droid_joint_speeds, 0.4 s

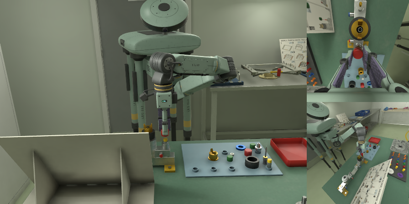R joints -33 116 74 96 61 101 35, 660 -175 1005, 0 0 -100, -97 26 0, 26. Torso joints 578. Base. Camera 1548 -451 1425, -92 24 -32, 27 96 -5

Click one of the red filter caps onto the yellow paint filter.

[-0.01, -0.03, 0.03, 0.05, 0.03, -0.04, -0.02, 0.82, 0.000, 0.000, 0.000, 0.000]
